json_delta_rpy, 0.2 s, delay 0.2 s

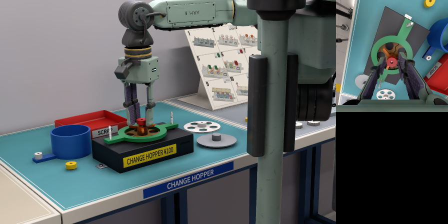R 549 237 99, 0 0 -100, 76 64 0, 32. Base. Camera -683 594 479, 91 -31 -28, -34 -94 -3

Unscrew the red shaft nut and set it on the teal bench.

{"arm": {"position": {"x": 0.2, "y": -0.4, "z": 0.0}, "rotation": {"roll": 0.1, "pitch": 0.0, "yaw": -25.7}}}
